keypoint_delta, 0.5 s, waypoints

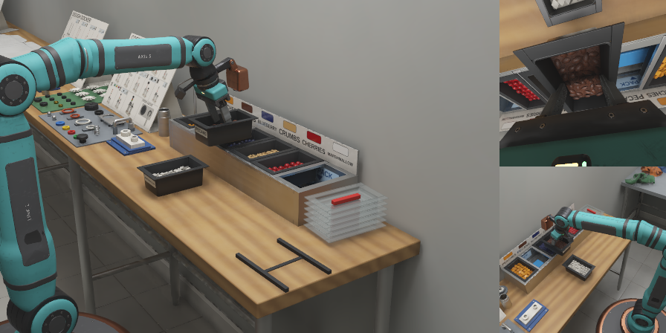R -83 613 1836, 28 94 18, -55 1 83, 63. Camera 782, 0 38 92, 100 1 0

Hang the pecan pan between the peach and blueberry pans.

R486504626503499497496498507
